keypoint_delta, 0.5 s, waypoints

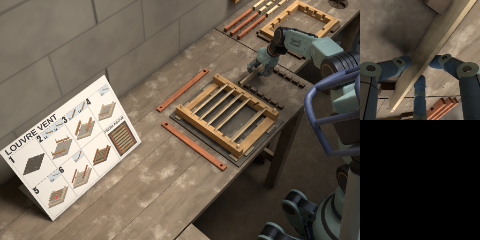R 325 1228 1250, -28 92 26, -68 -39 62, 27, tips 0 -22 147, 19 11 147, -18 10 146. Base. Camera 1260, 0 78 62, 100 0 0

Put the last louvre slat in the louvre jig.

R500500500490494508510505490t500509500i493496500m506497501 B500500500
